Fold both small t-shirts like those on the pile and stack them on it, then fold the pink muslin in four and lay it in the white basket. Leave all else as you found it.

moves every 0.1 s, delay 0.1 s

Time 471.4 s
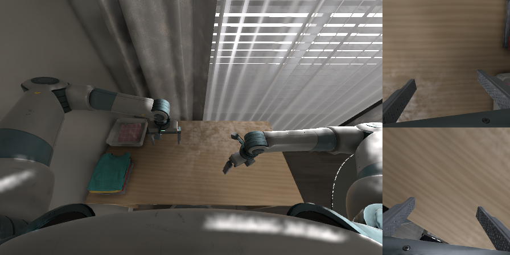C555 R558675305500600499591500542128e639587293 L463663335493600500400493494128e387571327 E500554

done
